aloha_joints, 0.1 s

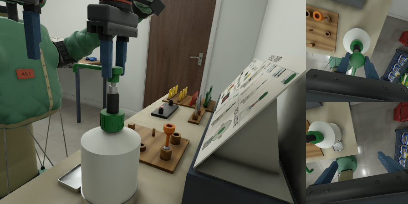R joints 136 67 -111 113 -66 103 -135, 623 -412 357, 0 0 -100, 0 -100 0, 110. L joints 121 4 -100 83 121 -87 73, 708 -236 325, 0 0 -100, -4 -100 0, 38. Torso joints 487. Camera 929 -581 394, -32 90 -31, 93 36 10
[2.111, 0.071, -1.751, 1.447, 2.116, -1.514, 1.270, 0.34, 2.378, 1.166, -1.940, 1.966, -1.149, 1.802, -2.350, 1.00, 0.487]

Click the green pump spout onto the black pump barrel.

[2.101, 0.074, -1.755, 1.460, 2.106, -1.503, 1.278, 0.01, 2.378, 1.165, -1.940, 1.967, -1.149, 1.802, -2.349, 1.00, 0.487]
